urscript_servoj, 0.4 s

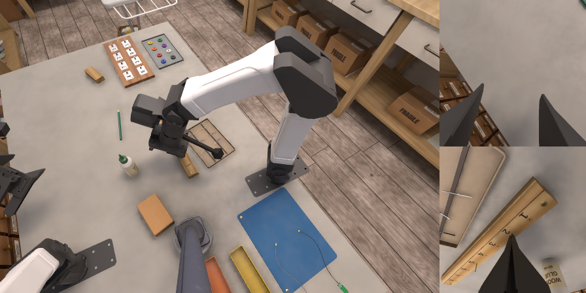R joints 56 1 122 37 90 0, 228 -51 37, 18 27 -95, -83 55 0, 0. L joints -22 -35 139 46 75 111, 320 315 129, 54 -7 -84, -67 -64 -38, 75. Camera -100 -28 628, 45 -21 -87, -42 -91 0
servoj([0.9798, 0.0235, 2.1377, 0.6498, 1.5726, -0.0079]) # right
rq_move(254) # right
servoj([-0.3864, -0.6090, 2.4290, 0.8073, 1.3043, 1.9358]) # left
rq_move(0) # left

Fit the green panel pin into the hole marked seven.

servoj([0.9798, 0.0207, 2.1282, 0.6627, 1.5728, -0.0079]) # right
rq_move(255) # right
